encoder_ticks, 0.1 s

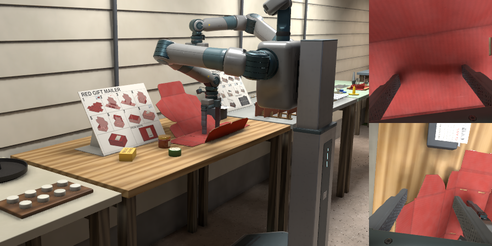R joints 119 30 -110 92 -65 86 -34, 630 -166 292, 0 0 -100, -100 -1 0, 89. L joints 98 11 -117 120 -96 64 -71, 432 -6 19, -1 0 -100, 0 -100 0, 120. Torso joints 691. Base. Camera -749 1944 534, 56 -80 -21, -82 -57 0
3405,2392,800,3092,1303,3022,1657,89,3163,2168,716,3412,957,2777,1239,120,691,0,0,2048

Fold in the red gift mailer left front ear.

3404,2391,800,3091,1303,3022,1656,89,3147,2166,707,3407,934,2771,1247,120,691,0,0,2048
